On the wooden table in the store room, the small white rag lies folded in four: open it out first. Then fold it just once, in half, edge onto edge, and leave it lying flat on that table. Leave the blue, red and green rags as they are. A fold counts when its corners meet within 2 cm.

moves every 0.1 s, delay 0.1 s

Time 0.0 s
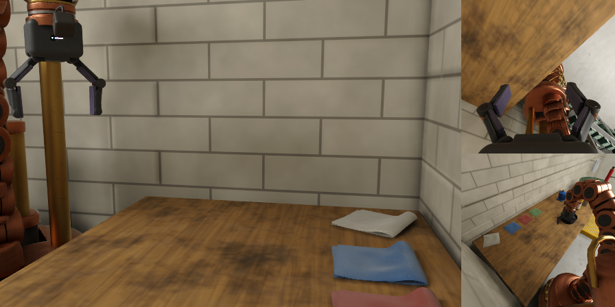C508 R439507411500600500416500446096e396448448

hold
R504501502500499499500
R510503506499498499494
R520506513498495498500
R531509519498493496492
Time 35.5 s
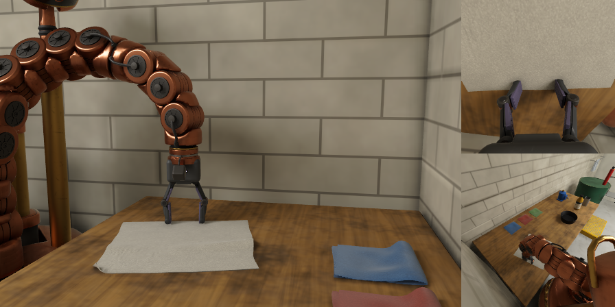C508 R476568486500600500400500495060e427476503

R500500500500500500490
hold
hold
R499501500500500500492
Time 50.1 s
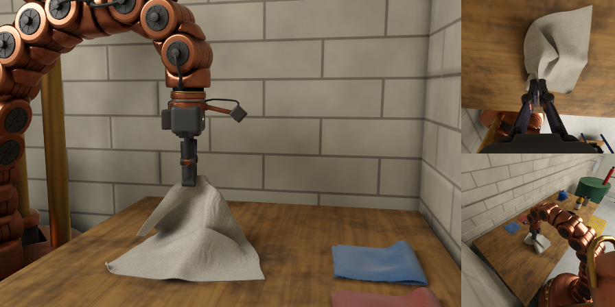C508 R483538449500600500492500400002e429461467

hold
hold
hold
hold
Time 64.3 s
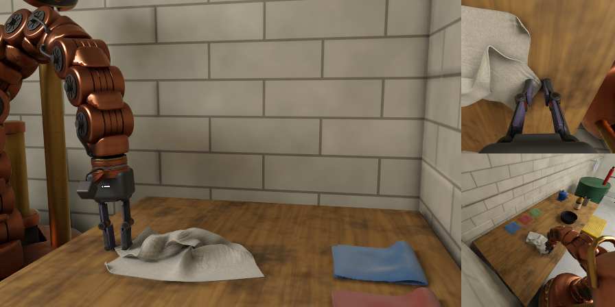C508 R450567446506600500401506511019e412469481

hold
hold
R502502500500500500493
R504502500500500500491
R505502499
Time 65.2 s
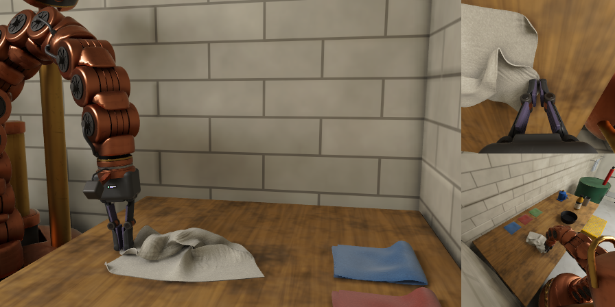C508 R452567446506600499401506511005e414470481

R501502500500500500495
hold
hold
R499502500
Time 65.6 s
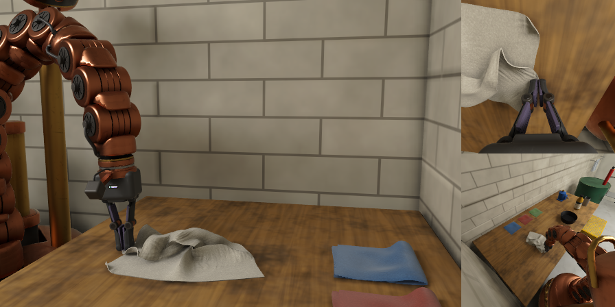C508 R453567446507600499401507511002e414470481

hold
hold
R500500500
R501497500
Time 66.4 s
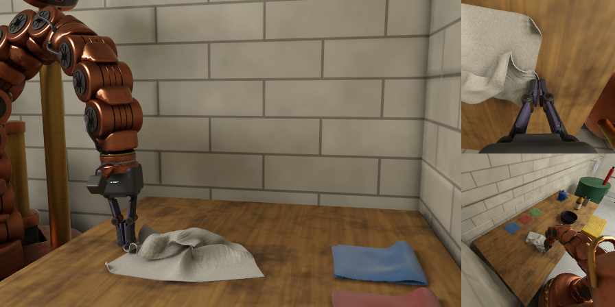C508 R454564446506600499401506511002e414469481

hold
hold
hold
R501490507500493500500
R502481516500484500500
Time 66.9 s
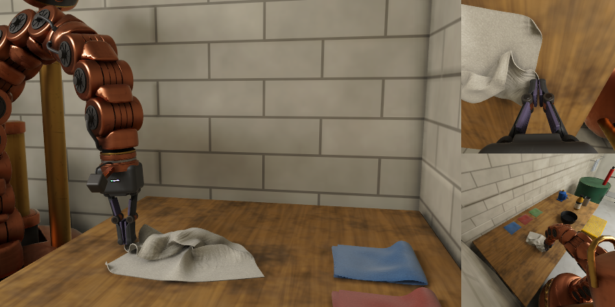C508 R454564446506600499401506510002e413468482

R504475529499470500500
R505477540499459501500
R506485548499453502500
R507496549499451502500
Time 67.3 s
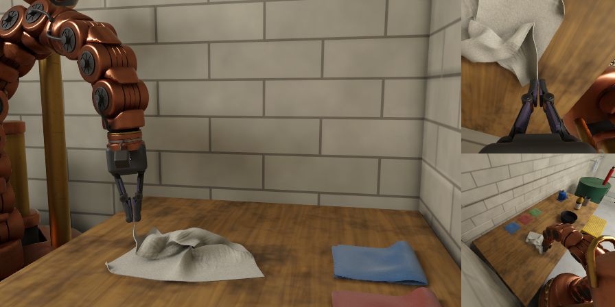C508 R456554459506600500407506464002e407463489

R508502549499451502500
R507505549500451502500
R507512549500451502500
R507519550500451501500
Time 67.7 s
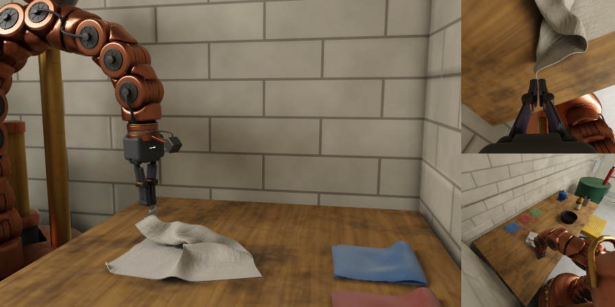C508 R459555480502600501453502412002e408463493

R507522554499453501500
R506522556499456501500
R505516548500466501500
R503508534501478500500
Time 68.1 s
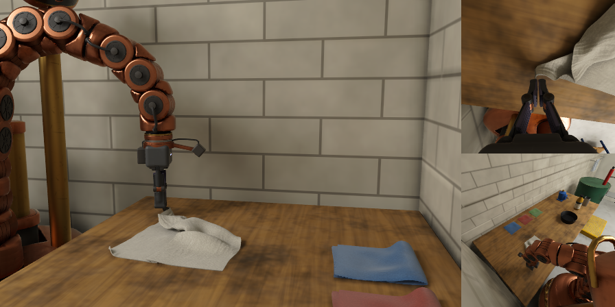C508 R462564504500600499521499402002e413466502

R502503517501490500500
R501502506
hold
hold
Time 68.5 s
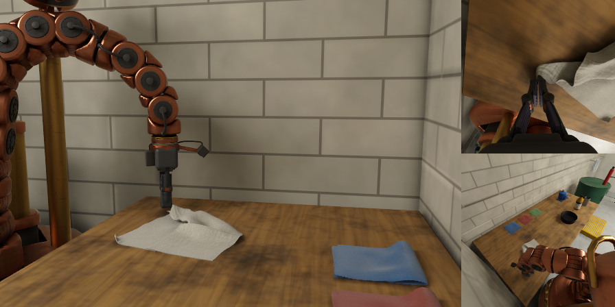C508 R462565509500600500530500404002e414467504

R500500500500499500500
R500499499
R502494497500501499500
R504486494
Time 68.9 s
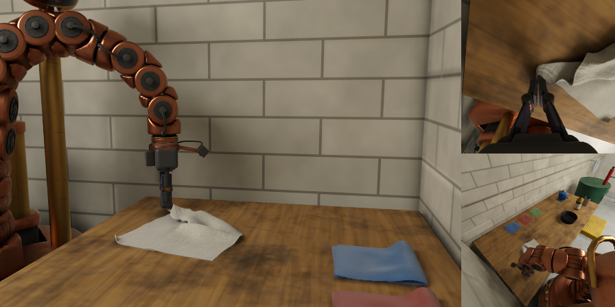C508 R463564508500600500530500404002e414466503

R507475489500502498500
R509466485500503497500
R509460483500504496500
R511458482500505496500
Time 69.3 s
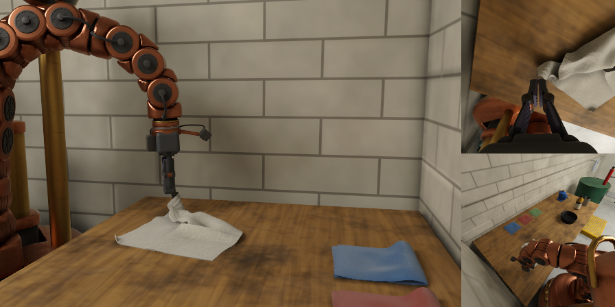C508 R466551503505600500526499403002e410461499

R512456482500505496500
R511457481500504496500
R510456482500504495500
R510456482500505494500
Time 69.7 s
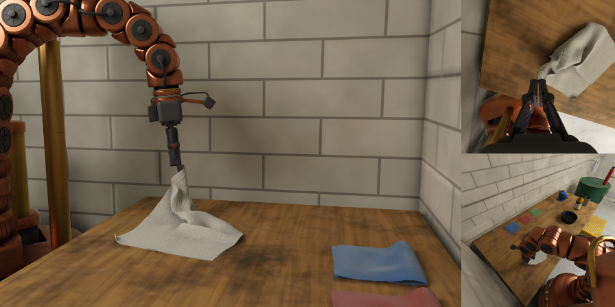C508 R471532495511599500519498402002e406455494

R509456483500505492500
R508456483500505492500
R507455483500505491500
R507455484500505490500
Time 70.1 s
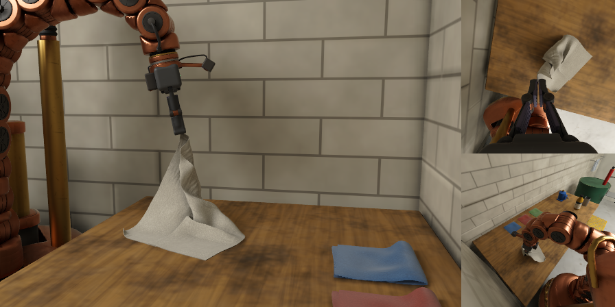C508 R475513488523597499512496401002e401449490

R505455484500505489500
R506455484500506489500
R506454484500506489500
R507455484500505489500
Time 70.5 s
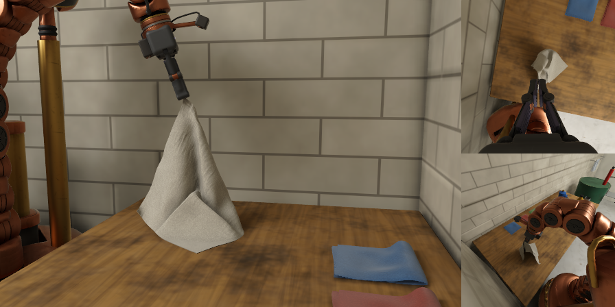C508 R477494481537593497503495400002e395445487

R506454484500505488500
R506456484500506489500
R505456485500505489500
R506460486500505490500
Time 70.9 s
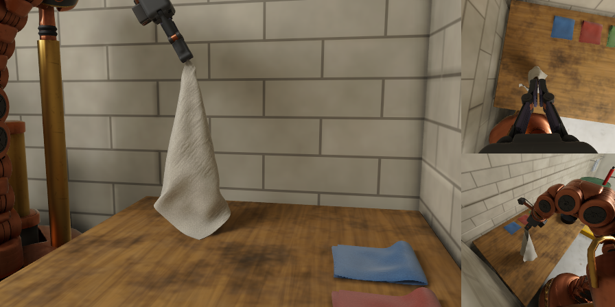C508 R479475475551586494495496400002e393442484

R504468489500504492500
R504480492500503495500
R502490496500501497500
hold
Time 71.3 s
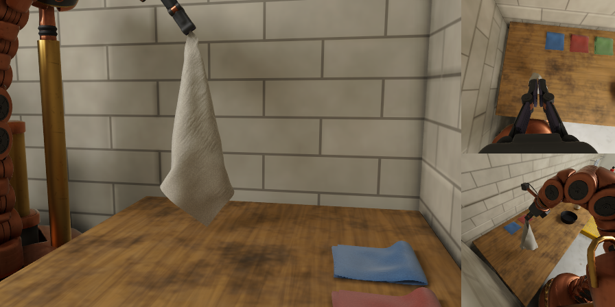C508 R481465471558581492491496400002e393441482

R499499500
hold
hold
hold
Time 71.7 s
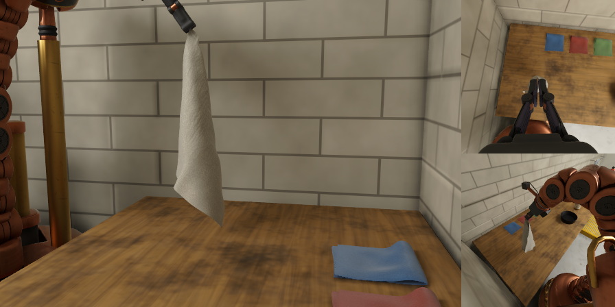C508 R481465471558581492491496400002e392441482

hold
hold
hold
hold
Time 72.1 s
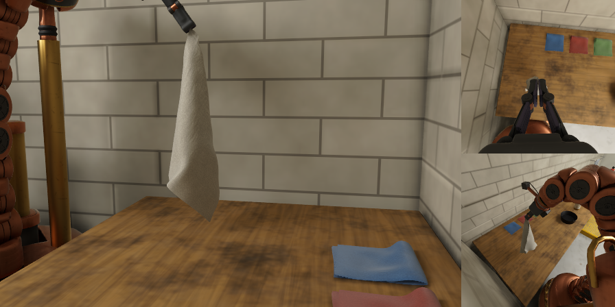C508 R481465471558581492491496400002e392441482

hold
hold
hold
hold
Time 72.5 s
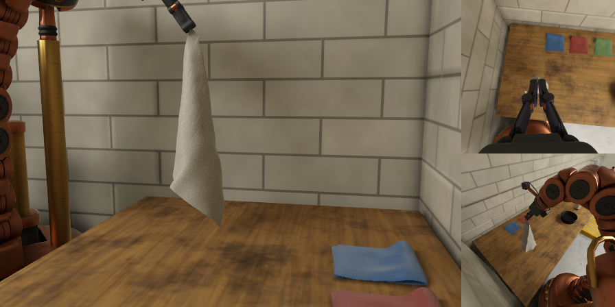C508 R481465471558581492491496400002e392441482

hold
hold
hold
hold
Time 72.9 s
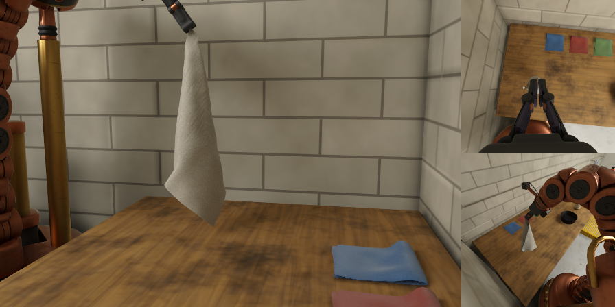C508 R481465471558581492491496400002e392441482

hold
hold
hold
hold
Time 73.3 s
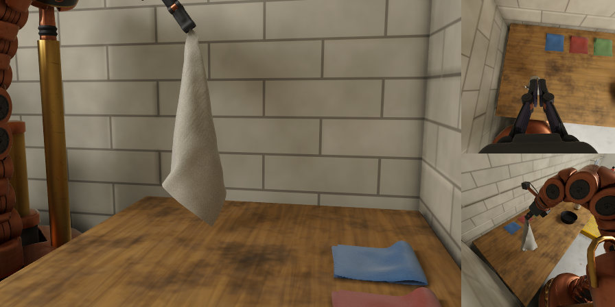C508 R481465471558581492491496400002e392441482

hold
hold
hold
hold
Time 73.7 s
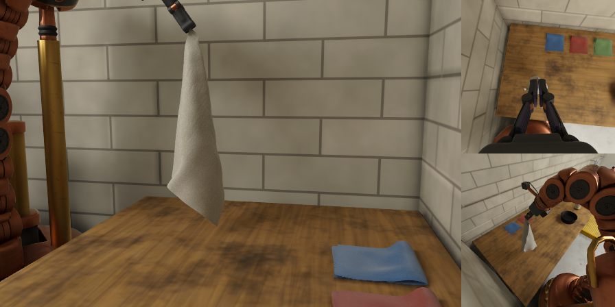C508 R481465471558581492491496400002e392441482

hold
hold
hold
hold
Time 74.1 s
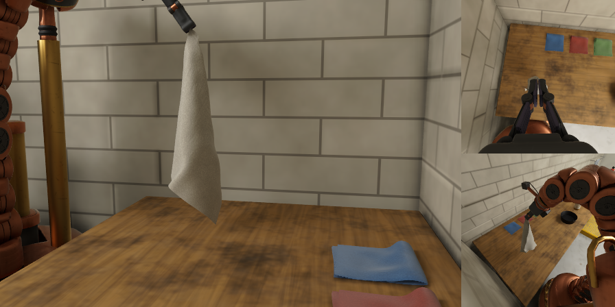C508 R481465471558581492491496400002e392441482

hold
hold
hold
hold
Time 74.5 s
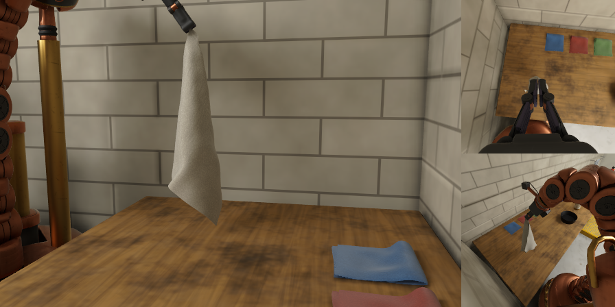C508 R481465471558581492491496400002e392441482

hold
hold
hold
hold
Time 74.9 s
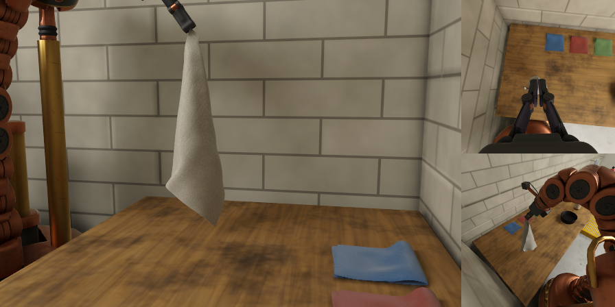C508 R481465471558581492491496400002e392441482

hold
hold
hold
R505500502501503499500
R510500504504505499500
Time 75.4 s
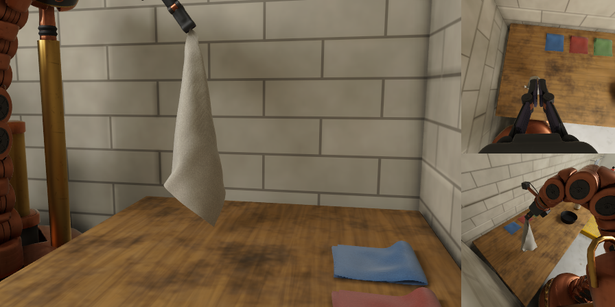C508 R481465471558581492491496400002e393441483

R517500507507507499500
R522500508509510499500
R525502510510511499500
R526502510511512498500
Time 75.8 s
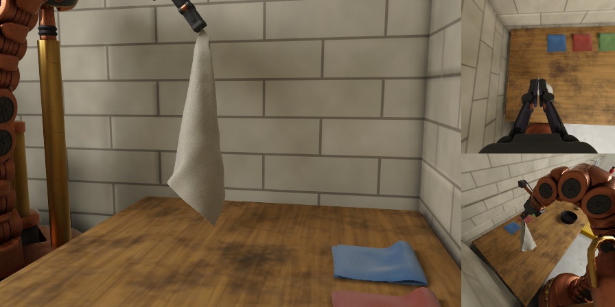C508 R489465475558581493479507403002e403443482

R525501510511512498500
R526500510511512498500
R527500510511511498500
R526500510511511497500
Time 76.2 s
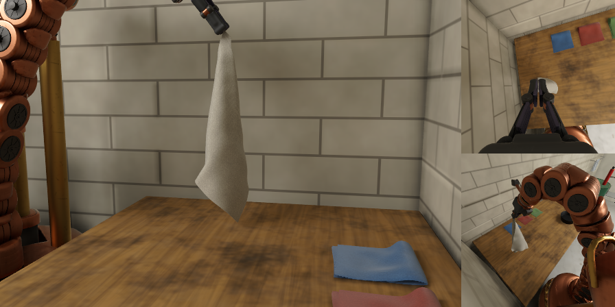C508 R499465479559581495462522410002e415446482

R526502509510512498500
R524500509510512498500
R522503507509509499500e529513499
R515503506507507500500e523511502
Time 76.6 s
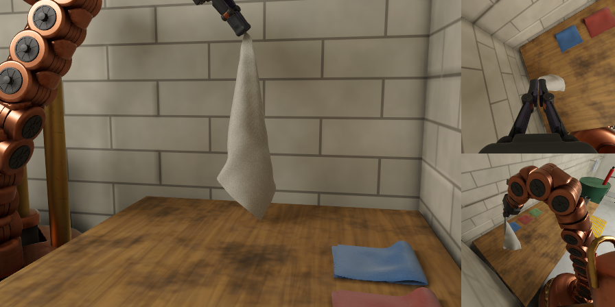C508 R510466483560580497449536422002e429452481

R512503505506507500500e520510507
R507510502505507502500e511506507
R499521496503505506500e498499502
R490526491501504509500e488493498
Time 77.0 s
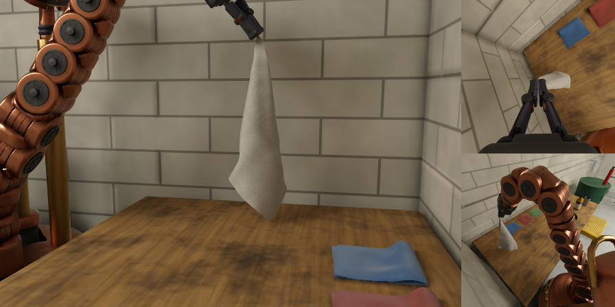C508 R514469484558582499441541430002e433454482

R483531488501502511500e484492495
R477534485500501512500
R473534482499501512500
R473533481499501511500
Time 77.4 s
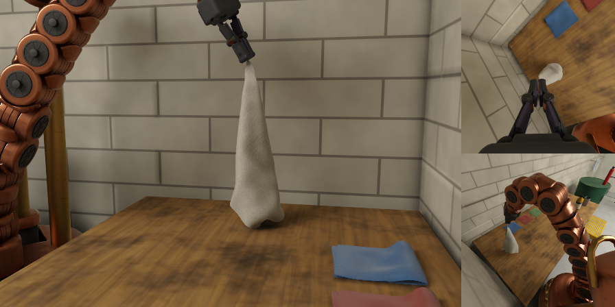C508 R507483479545589498434532432002e425451480

R471532481499500511500
R471532481499500511500
R472531481500500511500
R472532482500500511500
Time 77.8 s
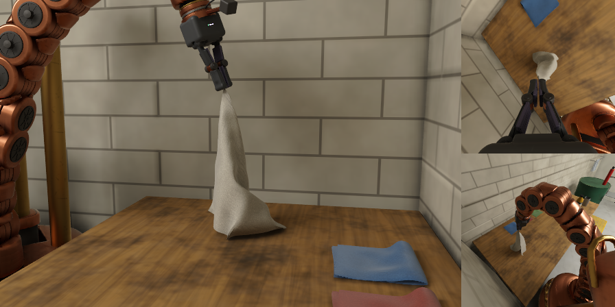C508 R495497471531595497430521432002e418450476

R471531481500501510500
R470530481500501509500
R471530481501500509500
R473529483501500509500
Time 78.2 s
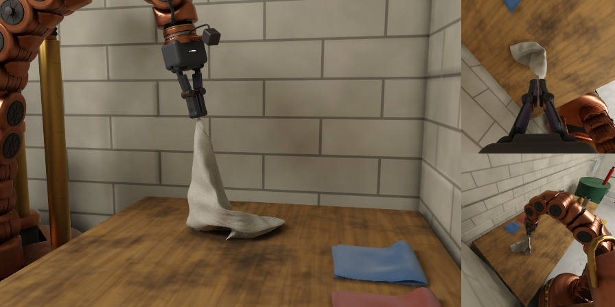C508 R483511463518598497427511432002e413451472

R478523486500500507500
R484515490499500505500
R491508494
hold
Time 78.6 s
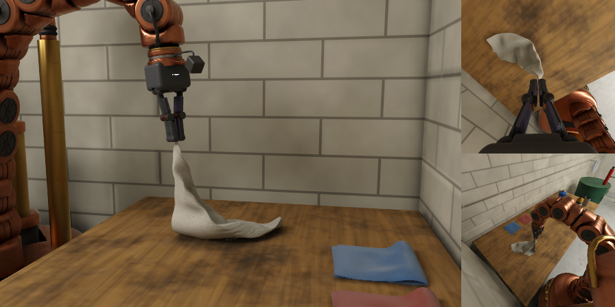C508 R474520458509600497427505432002e411452469

hold
hold
R495504497501501501500
R490509493501503502500
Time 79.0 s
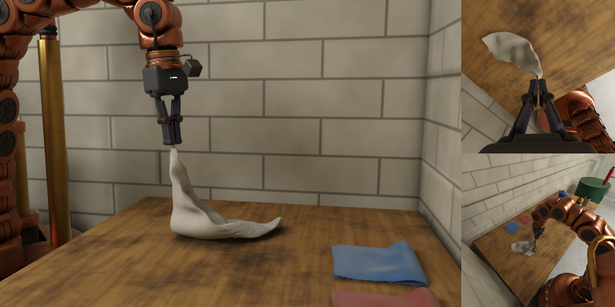C508 R474520457508600498426505433002e411452469

R482516487501505502500
R477521483501507503500
R473525480501508504500
R473525479501508504500
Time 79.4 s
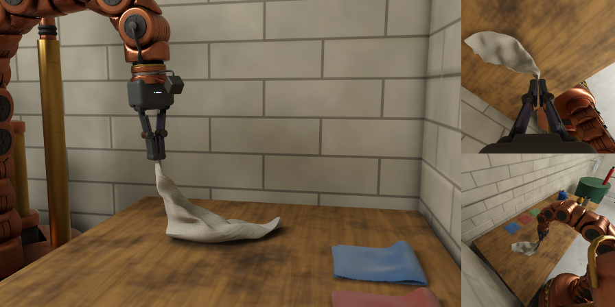C508 R465529450505600499420503440002e406453465

R472526480501507504500
R473527480501505503500
R475529480500503502500
R475530481e487509484
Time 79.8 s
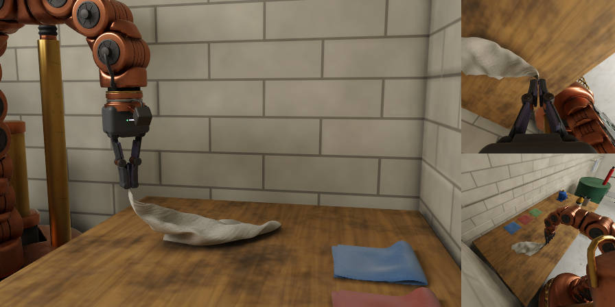C508 R453541442500600500416501446002e401456459

R476530482
R477530482
R479528484
R482525486
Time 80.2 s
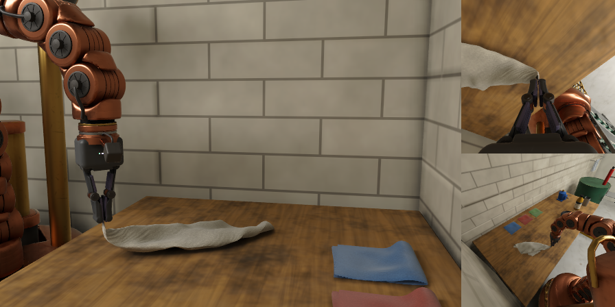C508 R444554435500600501416500446002e396460452

R485523488
R487523490
R490519492
R492514493
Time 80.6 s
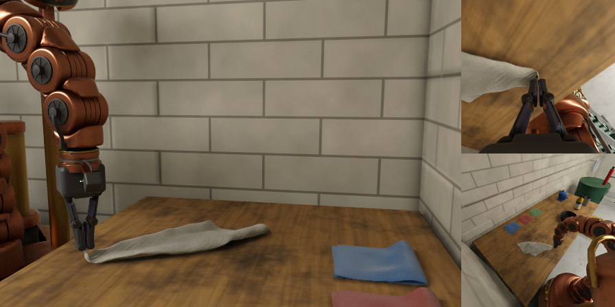C508 R438563430500600500416500446002e394464449

R494508497
hold
hold
hold
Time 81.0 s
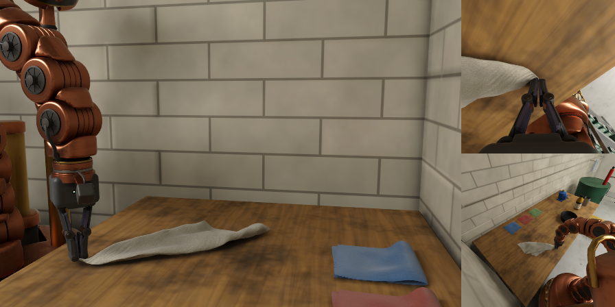C508 R437565429500600500416500446002e394465448

R501500499
hold
R501500499
hold
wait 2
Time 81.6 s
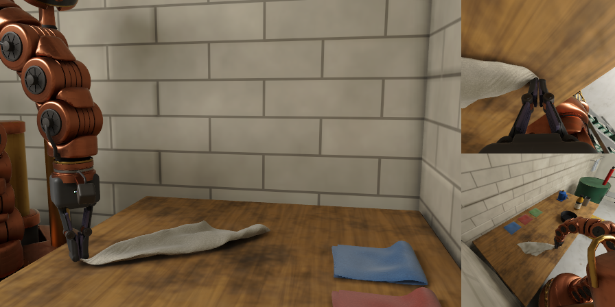C508 R437565429500600500416500446002e394465448

R497500498500500500512
R494499496500500500526
R492498494
R490497493500500500523
R487496492
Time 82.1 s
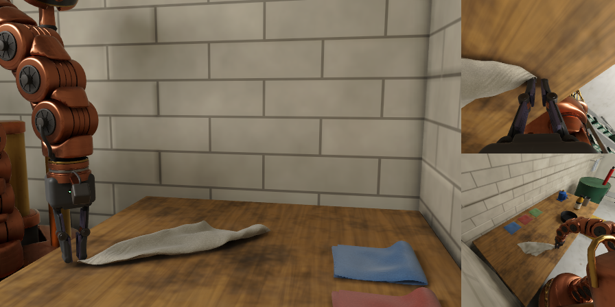C508 R435565427500600500416500446019e391465447

R486493491
R489484493
R495474497500499501500
R508473508500493501500
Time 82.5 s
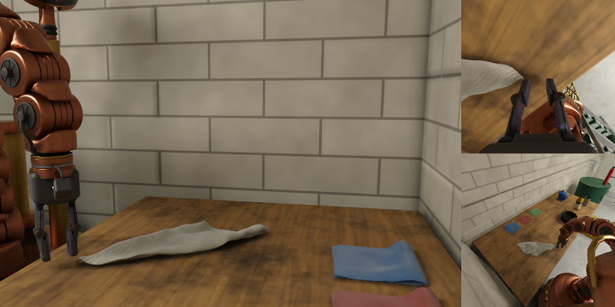C508 R430560424501600500416501446030e385462447

R521478518500486501500
R530487525500482501503e517497505
R534494528500481500504
R534499530501480500500
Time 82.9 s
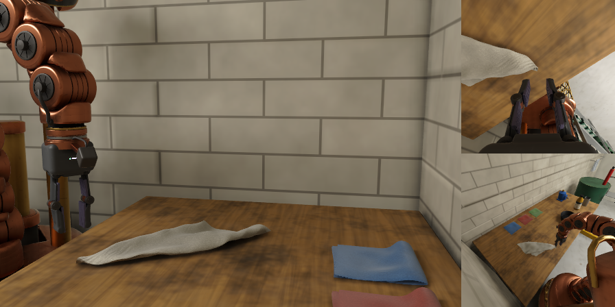C508 R439551432500600500428500431032e391460450

R533499530501480500500
R534499529500480500500
R535498529500480499503
R534498529501480499500
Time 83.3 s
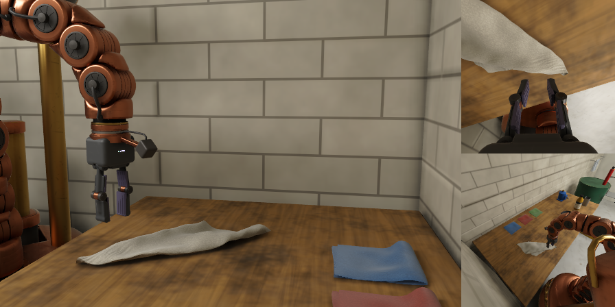C508 R453550444499600500451499413035e403461454

R534499529501480500500
R534499528500480500500
R534499528500481499503
R533499529501481499500
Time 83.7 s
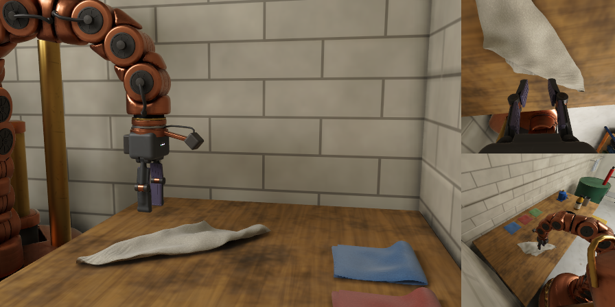C508 R467550456499600500478499402038e416462460

R533498529501481499500
R531498527500481499500
R529499524500483499500
R522499518500487500500
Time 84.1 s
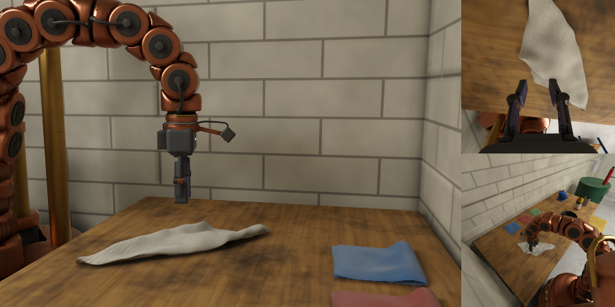C508 R481549468500600500505500400040e428465467

R514499512500491500500
R507500506
R502501502
hold
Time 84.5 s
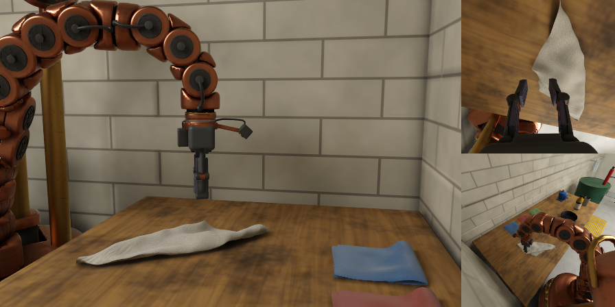C508 R487549472499600500516500401040e431466469

hold
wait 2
R499500500
hold
R499499500
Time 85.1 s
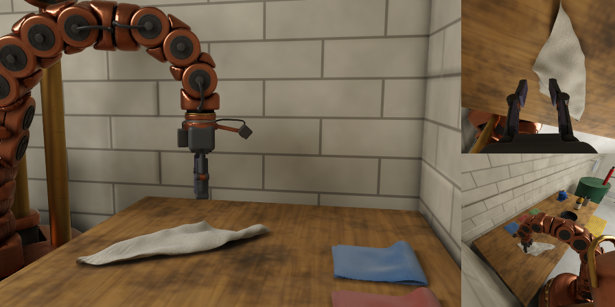C508 R486549472500600500516500401040e431466469

hold
hold
R500506501500502500500
R500513502499505499500
